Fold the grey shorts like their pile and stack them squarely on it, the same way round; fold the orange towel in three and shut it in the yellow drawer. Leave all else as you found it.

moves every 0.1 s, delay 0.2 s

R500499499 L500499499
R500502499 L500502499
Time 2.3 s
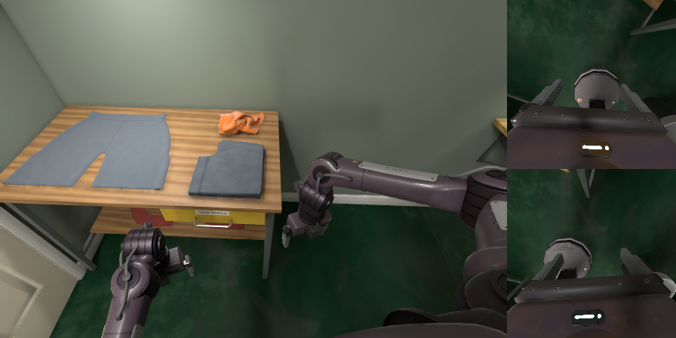C547 R539676343500600500593500536110e599580308 L444677311500600500593500536110e448627220 E480547

R500508499e498510501 L499509499e500509502
R499517498e499519501 L499517499e500518502
R499522499e498523501 L500523499e500522501
R499524500e497523501 L500525499e501521501
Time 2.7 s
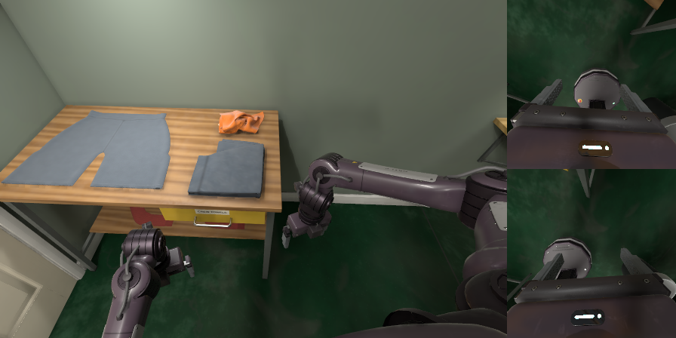C547 R539677343500600500593500536110e598579309 L444678311500600500593500536110e447626220 E480547

R500522499e498522501 L499522499e500520501
R500519498e499521500 L499518499e500520502
R499515498e500519501 L499516499e500520502
R499510499e500515501 L500510498e500517502
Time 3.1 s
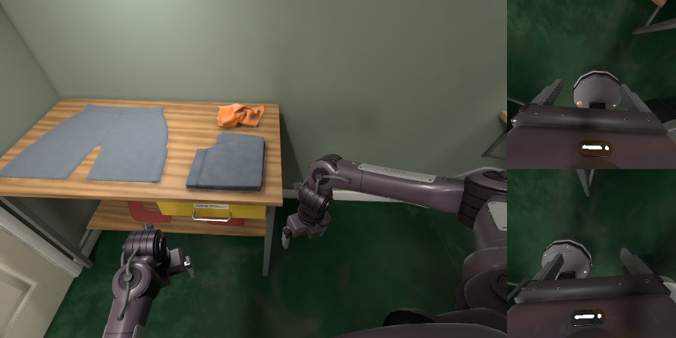C547 R539678343500600500593500536110e598580308 L444679311500600500593500536110e448626220 E480547

L500503499
R500499499
hold
hold
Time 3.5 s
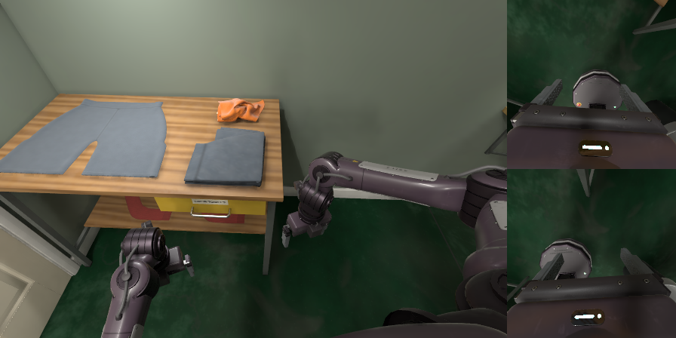C547 R539676343500600500593500536110e599580308 L444677311500600500593500536110e448627220 E480547

hold
R499496506502501500497 L503496501501498500497
R500493512503503500500 L506493503501496501492
R500491516503504500492 L508491504501495501500
R500490519504504501487 L508489504501494501487
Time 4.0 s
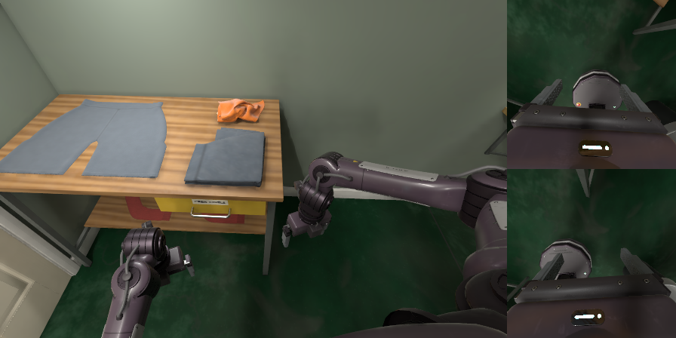C547 R539676344500600501594500535110e599580309 L445677311500600500593500537110e448627220 E480547

R500489521505504501500 L510488505502493501500
R500488522505504500494 L511487506502492501494
R499487524505505500500 L512486506502492501500
R499486526505505501493 L512486507502491502493
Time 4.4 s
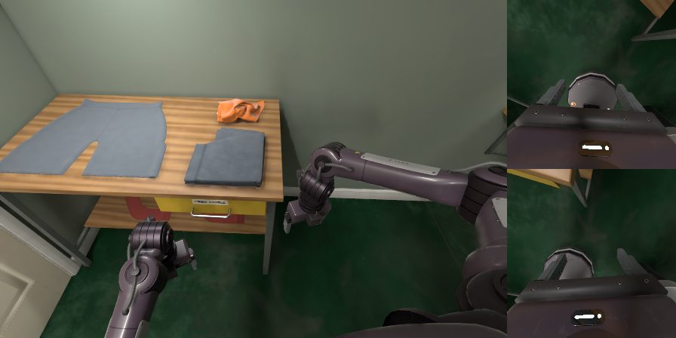C547 R539672353499600507596499529097e598579309 L449672314498600502589501545097e446627222 E480547

R500486527506505501500 L513485507502491502500
R500485528507506501493 L513485507502491501493
R500485528506506500500 L513484507502491501500
R500484529506506500494 L514483507502491502494
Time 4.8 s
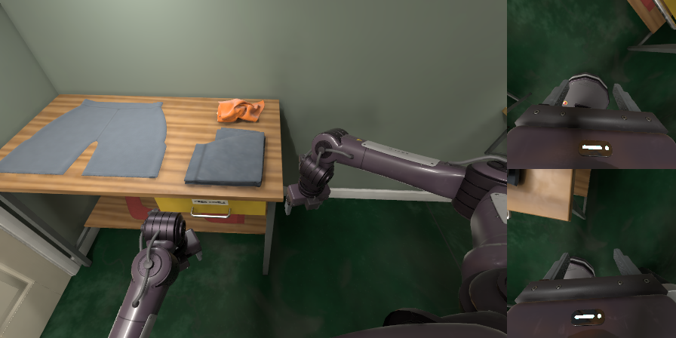C547 R539666365499599515598498522084e597578311 L455666317495600504582502557084e443626226 E480547

R500484530506506501500 L514484508502491502500
R500485529506505501493 L514484508502490501493
R500484528507505501500 L514484507503490501500
R500484527507506501494 L513484506502491502494
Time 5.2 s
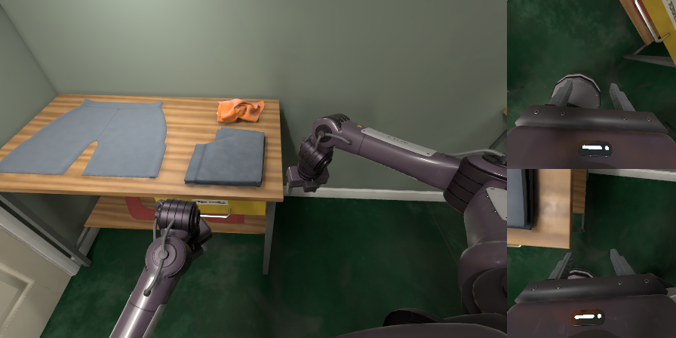C547 R539660378499597523599498512071e594577314 L461659321491599506573502568071e441625233 E480547

R500484527506506500500 L513485507502491502500
R500486526506505500495e489495509 L513485507502492501495
R500487525506505501500 L512486506502492501500
R500487522505505501495 L511487505502492501495
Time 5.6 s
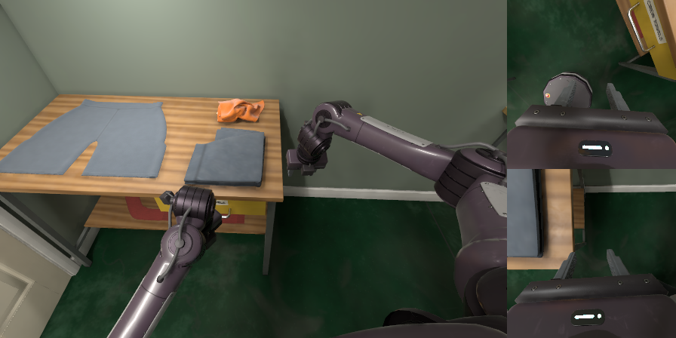C547 R539653391501595532600498504058e590576316 L467652325487599508562502578058e439622241 E480547

R500487520505504500500 L510488505502493501500
R500488519504504500497 L509488505501494501497
R500490516504504500500 L508489504501495501500
R500492513504503500500 L506492503501495501500
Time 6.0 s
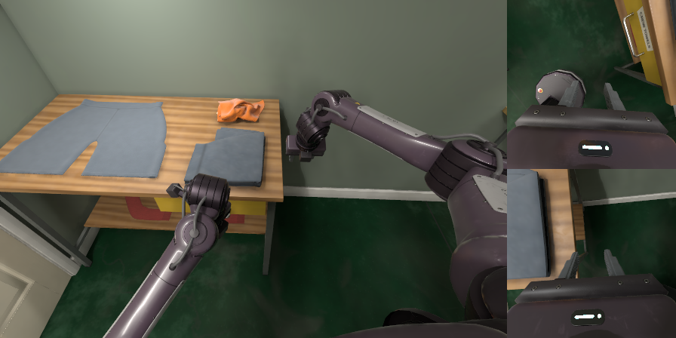C547 R539648402502592540600499496048e587574319 L472647328484598509552501585048e440619247 E480547

R499494507 L504495500501497500500
L501497499
hold
hold
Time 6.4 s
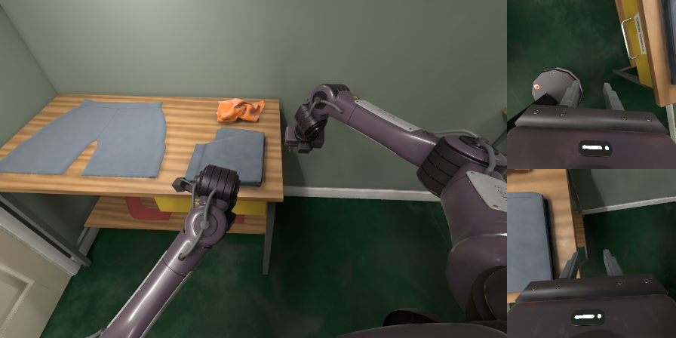C547 R539645408504590543600500492045e584573320 L475643329482598509546500589045e441617251 E480547

hold
hold
hold
R499498497 L499499498
hold
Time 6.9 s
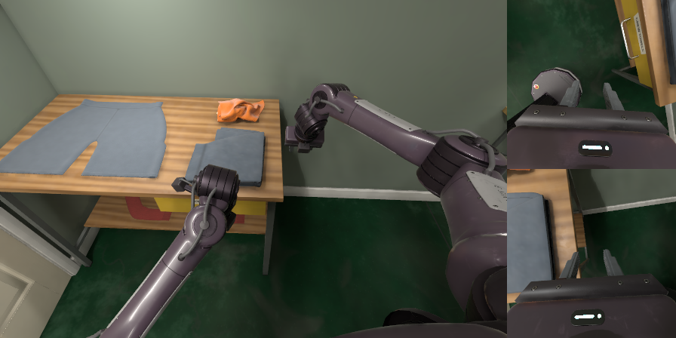C547 R539645408504590544600500492045e584573320 L475643329482598509546500589045e441617251 E480547

hold
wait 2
E500504
E501507
E501507
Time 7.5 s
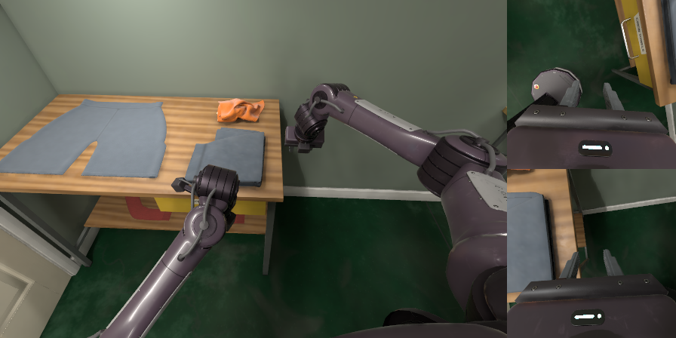C547 R539645408504590544600500492045e585573320 L475643329482598509546500589045e441617251 E480547

hold
hold
hold
hold
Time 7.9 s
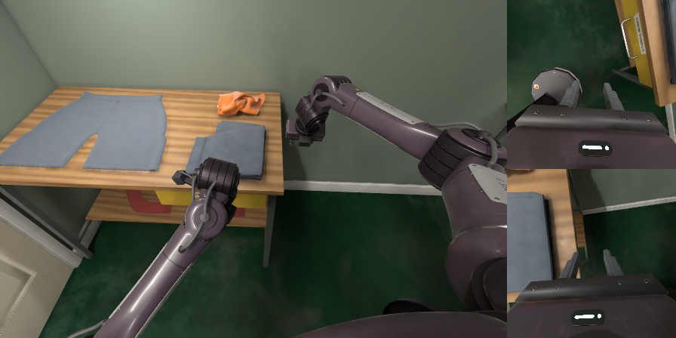C549 R540644408504590544600500492045e585573320 L476643330483598509547500588045e441617252 E480549

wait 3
B502501501
B505503503
B510506505
B515509508
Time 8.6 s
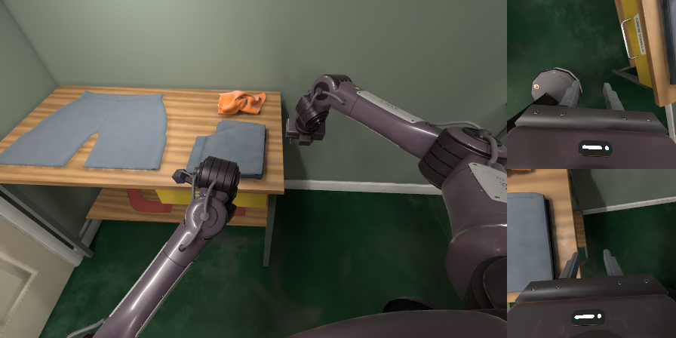C549 R540644408504590544600500492045e585573320 L475642330482598509547500588045e441617252 E480549

B520511510
B523513512
B527516515
B531518517
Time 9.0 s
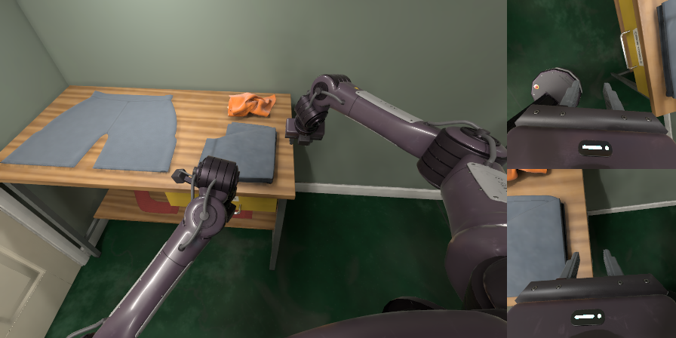C549 R539644408504590544600500492045e586573319 L475643330483598509547500589045e442617251 E480549

B535520518
B538522520
B540524522
B542525523
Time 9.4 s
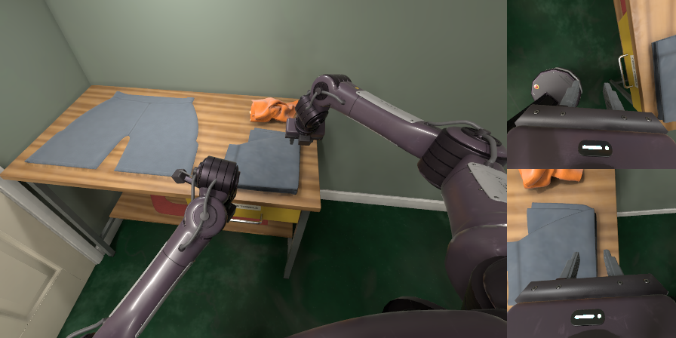C549 R539644408504590544600500492045e584573321 L475642330482598509547500588045e440617252 E480549

B545527524
B547528525
B548528526
B549529526
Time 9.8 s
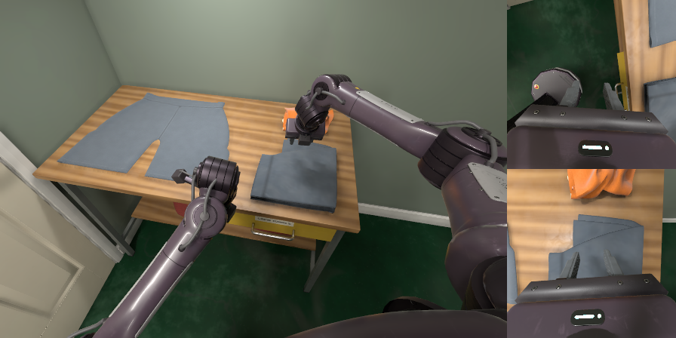C549 R539644408504590544600500492045e588573318 L475642330482598509547500588045e443617250 E480549

B550530527
B550530527
B550529527
B549529526
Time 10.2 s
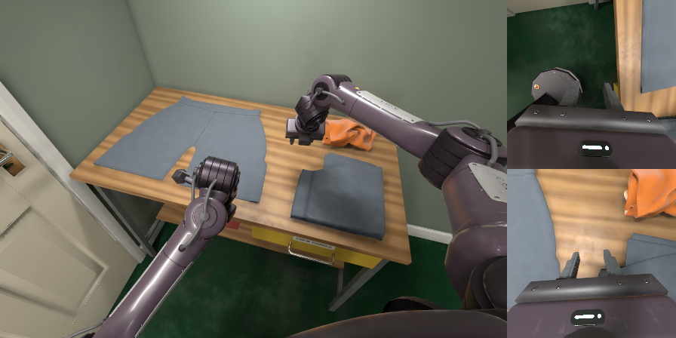C549 R540644408504590543600500492045e588573317 L475643330482598509547500588045e443617250 E480549

B548529526
B547528525
B545526524
B543525523
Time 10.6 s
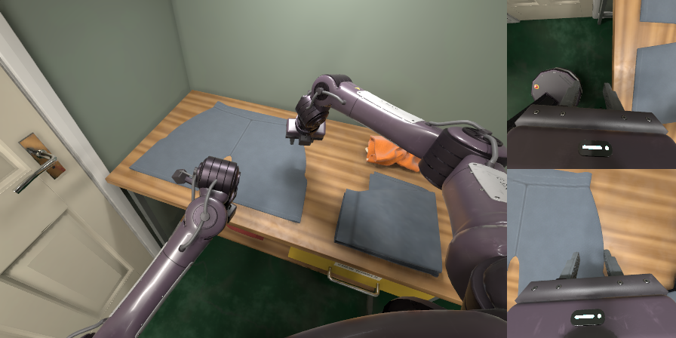C549 R540644408504590543600500492045e588573317 L476643329483598509547500588045e443617250 E480549

B541524522
B538522520
B534520518
B530518516
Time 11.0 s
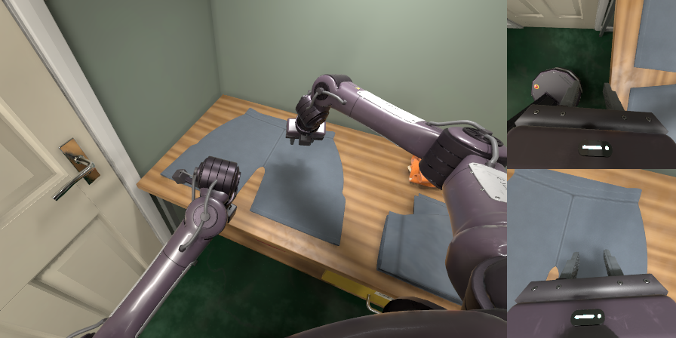C549 R540644408504590543600500492045e588573317 L476643329483598509547500588045e443617250 E480549

B527516514
B524514513
B519511510
B514508508
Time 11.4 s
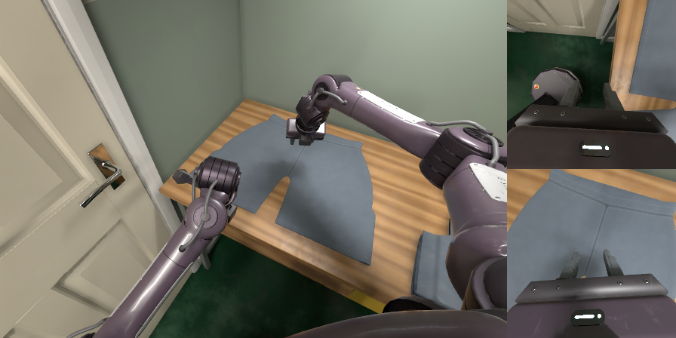C549 R540644408504590543600500492045e586573320 L476642329483598509547500588045e441617251 E480549

B510506506
B506503503
hold
hold
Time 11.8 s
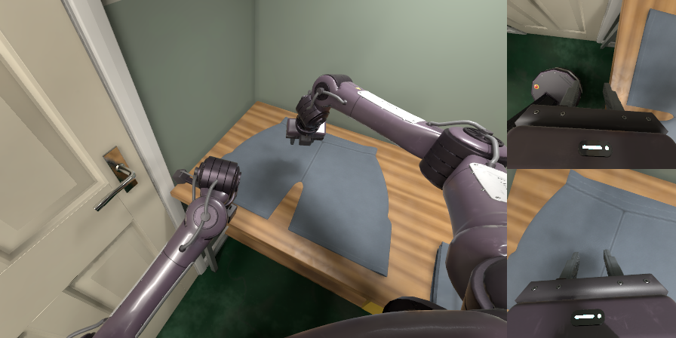C549 R540644408504590543600500492045e586573319 L476643329483598509547500588045e442617251 E480549

hold
hold
hold
B501500500
